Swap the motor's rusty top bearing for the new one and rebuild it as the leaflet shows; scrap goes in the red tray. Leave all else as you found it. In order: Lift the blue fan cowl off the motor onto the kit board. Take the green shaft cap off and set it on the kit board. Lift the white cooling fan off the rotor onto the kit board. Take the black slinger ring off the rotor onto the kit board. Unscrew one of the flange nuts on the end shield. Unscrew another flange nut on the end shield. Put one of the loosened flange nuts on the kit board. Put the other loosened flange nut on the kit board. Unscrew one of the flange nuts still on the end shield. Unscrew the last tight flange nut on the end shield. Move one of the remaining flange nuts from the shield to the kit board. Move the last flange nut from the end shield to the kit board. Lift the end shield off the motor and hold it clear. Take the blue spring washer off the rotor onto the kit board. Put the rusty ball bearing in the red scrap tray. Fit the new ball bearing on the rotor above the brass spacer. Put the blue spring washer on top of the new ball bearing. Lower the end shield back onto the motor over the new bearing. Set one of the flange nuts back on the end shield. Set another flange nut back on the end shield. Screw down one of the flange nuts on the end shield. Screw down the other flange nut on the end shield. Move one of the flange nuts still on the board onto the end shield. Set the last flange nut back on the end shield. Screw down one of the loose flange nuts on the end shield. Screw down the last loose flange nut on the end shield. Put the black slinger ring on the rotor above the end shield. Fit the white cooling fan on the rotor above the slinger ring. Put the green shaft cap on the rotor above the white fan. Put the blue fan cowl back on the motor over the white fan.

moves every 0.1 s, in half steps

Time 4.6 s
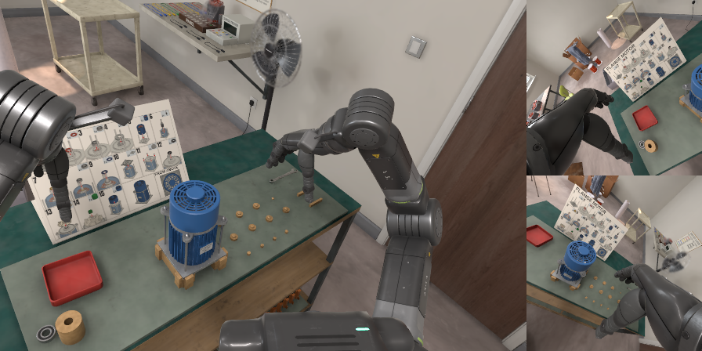C538 R532609385500600500440500580096t515488623i521606624m504606625r487607622l472604602e599617374 L435603353500600500560500420096t515512623i521394624m504394625r487393622l472396602e427602274

R500498496 L500498496
R500492496 L500492496
R500480494e500484496 L500480494e504480494
R503464492502500500500e502470494 L503464492502500500500e509462489
R503450492e501460492 L503450490e513450487
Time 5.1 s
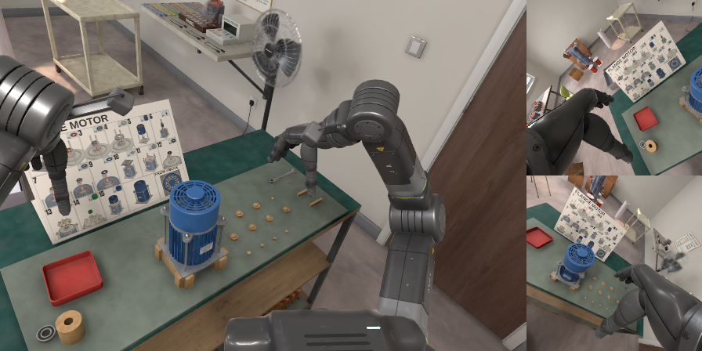C538 R533604385500600500440499580096t515488623i521606624m504606625r487607622l472604602e599614374 L435598353500600500560500420096t515512623i521394624m504394625r487393622l472396602e428597273

R500448494e492458495 L501448492e517450493
R498448496e492458495 L500448498e516450495
R498454498e498460496 L498454500e512452495
R498454500e500458494 L498456500e510452495
R498454498e500458494 L498454498e510452495
